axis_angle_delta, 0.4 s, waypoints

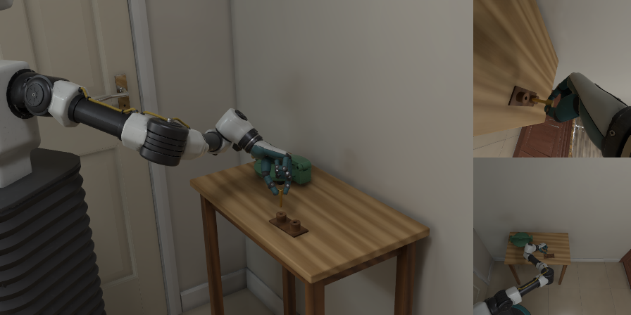R 294 -680 99, -55 -38 -74, 58 -82 -2, 4, tips 15 32 124, 16 58 125, 7 45 63, -10 43 56, -22 42 51. Base. Camera -1026 -1244 810, 81 43 -39, 44 -90 -6

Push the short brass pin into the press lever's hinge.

position: 3.8 2.0 -0.5; rotation: 0.00 -0.86 -0.52 27.3; gripper: 0.0; thumb: 0.1 1.3 -0.5; index: 0.2 -1.4 -0.5; middle: 0.0 0.0 0.0; ring: 0.0 0.0 0.0; little: 0.0 0.0 0.0
base: 0.0 0.0 0.0
